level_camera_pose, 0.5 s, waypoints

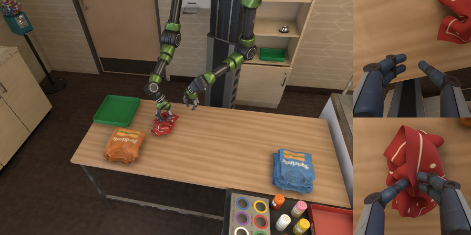R -146 1130 1042, -4 98 -20, -98 0 22, 14, tips 0 -15 143, 12 16 145, -12 16 145. L 30 1088 1114, 0 100 0, -84 0 54, 22, tips 0 20 146, 12 -19 147, -12 -19 147. Base. Camera 1190, -4 73 68, 100 6 0
R463782511496598480402500522014t500500500i500500500m500500500 L507772529500600500416500554022t500500500i500500500m500500500 B500500500

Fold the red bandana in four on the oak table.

R465782510496598480402500521000t500527487i500477491m500476491 Lt500499500
